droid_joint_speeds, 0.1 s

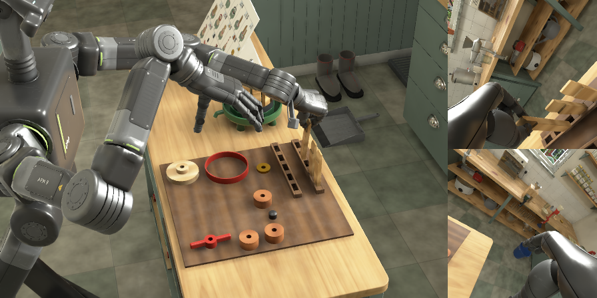R joints 111 44 -63 102 -101 104 -134, 457 -206 514, 7 -5 -100, 99 9 7, 96, tips 15 -12 123, 21 106 124, 4 106 125, -13 107 122, -28 104 102. L joints 76 25 -77 61 34 -80 43, 658 267 165, -9 39 -92, -98 -21 0, 0, tips 15 -35 124, 17 -53 126, 6 -44 68, -10 -40 61, -21 -40 54. Torso joints 383. Base. Camera 524 -1361 1357, -5 79 -62, 100 4 -4

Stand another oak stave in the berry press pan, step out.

[0.00, 0.00, 0.00, 0.00, 0.00, 0.00, 0.00, 0.00, 0.000, 0.000, 0.000, 0.000, 0.000, 0.000, 0.000, 0.000, 0.000, 0.000, 0.000, 0.000, 0.000, 0.000, 0.000, 0.00, 0.00, 0.00, 0.00, 0.00, 0.00, 0.00, 1.00, 0.000, 0.000, 0.000, 0.000, 0.000, 0.000, 0.000, 0.000, -0.019, 0.000, -0.009, -0.015, -0.004, -0.011, -0.012, 0.000, 0.000, 0.000, 0.00]
